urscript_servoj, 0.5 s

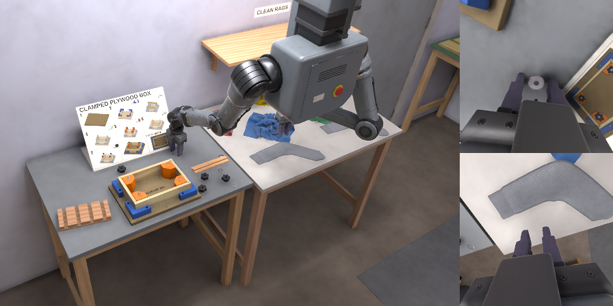R joints -32 12 -18 128 5 -94 30, 231 -180 167, 0 0 -100, -23 -97 0, 22. L joints 25 -7 6 43 22 -66 81, 527 229 12, 0 0 -100, 97 26 0, 40. Torso joints 687. Base. Camera -902 1095 1420, 59 -50 -64, -59 -80 8
servoj([-0.5512, 0.2129, -0.3173, 2.2326, 0.0887, -1.6419, 0.5206]) # right
rq_move(195) # right
servoj([0.4371, -0.1196, 0.1114, 0.7544, 0.3897, -1.1515, 1.4211]) # left
rq_move(145) # left
set_torso([0.687])
set_base([0.000, 0.000, 0.0000])

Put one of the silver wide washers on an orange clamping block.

servoj([0.4338, -0.1186, 0.1107, 0.7631, 0.3913, -1.1564, 1.4182]) # left
rq_move(254) # left
set_base([0.000, 0.000, 0.0001])
